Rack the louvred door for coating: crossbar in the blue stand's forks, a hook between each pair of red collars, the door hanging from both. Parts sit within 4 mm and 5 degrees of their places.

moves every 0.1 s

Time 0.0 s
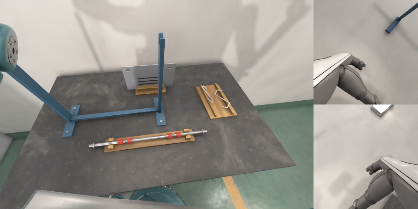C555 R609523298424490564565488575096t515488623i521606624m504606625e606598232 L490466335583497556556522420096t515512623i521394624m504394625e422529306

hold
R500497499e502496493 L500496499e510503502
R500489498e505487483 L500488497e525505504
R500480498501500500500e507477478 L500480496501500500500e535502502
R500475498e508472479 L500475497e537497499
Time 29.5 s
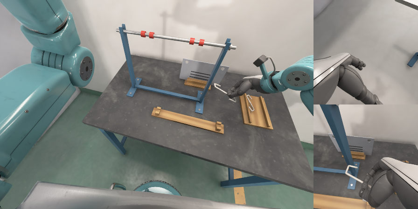C555 R575596331440580498549539578000t518539606i519554608m507545563e624574251 L491466342583498556555522419096t515512623i521394624m504394625e452544311

R462495504515488520500
R463496505517488519500
R464497506518489519500
R463497507518490519500
R462496509517491518500
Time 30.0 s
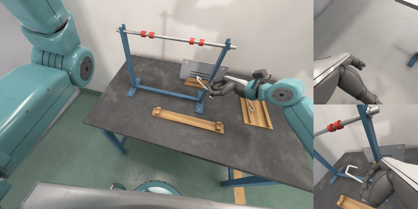C555 R551592335414550502515522596000t518539606i519554608m507545563e617586246 L491466342583498556555522419096t515512623i521394624m504394625e452544311

R460493512517493517500
R458491514516495517500t500503498i501496498
R455489515515498516500i501497498m500500501
R454487518514500515500t500502499m500500502
R453484520513501513500m500499503
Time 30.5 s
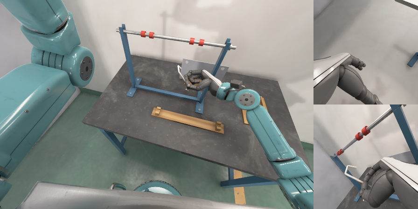C555 R530587341403524505504498600000t518539606i519554608m507545563e599598251 L491466342583498556555522420096t515512623i521394624m504394625e452544311

R454482521511503512500t500503499
R453481522509505512500i500496498
R453479524507507511500t500504498m500500499e463501522
R454477525506509509500t500505498m500501498e467495525
R457477524505509508500t501505497i501495497
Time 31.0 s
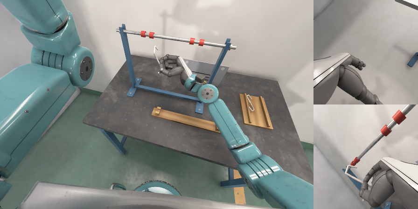C555 R503574355401499517516482597000t517539606i519554608m507544565e577601262 L491466342583498556555522420096t515512623i521394624m504394625e452544311

R462479521504509507500m500501498
R468483518502508506500
R477487515501507504500e463495506
R484490511500505503500e476494505
R491494506t500504498
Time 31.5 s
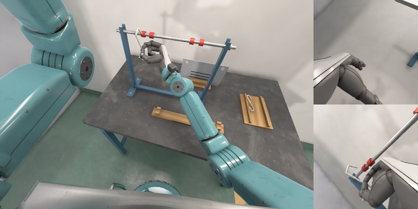C555 R487565365405489529530480593000t518539606i519554608m507545563e556598267 L491466343583498556555522420096t515512623i521394624m504394625e452544311

Rt500503499i501497499
R500501500500501500500t500502499m500499502
Rm500499503
Ri500498498m500499504
R501500500
